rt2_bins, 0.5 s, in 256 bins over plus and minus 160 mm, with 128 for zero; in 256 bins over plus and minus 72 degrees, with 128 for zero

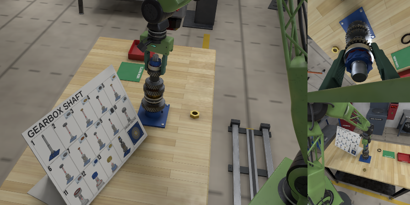R 679 52 1089, 1 0 -100, 96 27 1, 54. Base. Camera -21 924 1772, 50 -63 -60, -76 -65 4

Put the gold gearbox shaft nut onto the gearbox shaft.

0 128 128 127 128 128 128 94 128 128 128
